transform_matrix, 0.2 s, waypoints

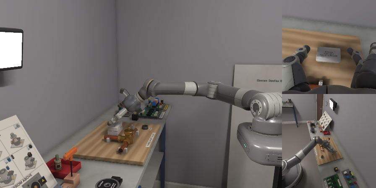R 796 -178 972, 76 -5 -65, -3 -100 4, 123, tips 0 -74 176, 30 124 157, 0 72 178, -30 124 157. Base. Camera 443 1036 1379, 16 -96 -21, -99 -16 -1
matrix: 0.648 -0.030 0.761 0.796 0.015 -0.999 -0.051 -0.178 0.762 0.044 -0.647 0.972; gripper: 0.123; thumb: 0.000 -0.074 0.176; index: 0.030 0.124 0.157; middle: 0.000 0.072 0.178; ring: -0.030 0.124 0.157
base: 0.000 0.000 0.000

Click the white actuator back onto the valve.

matrix: 0.608 -0.067 0.791 0.797 0.002 -0.996 -0.086 -0.178 0.794 0.054 -0.606 0.954; ring: -0.030 0.125 0.157
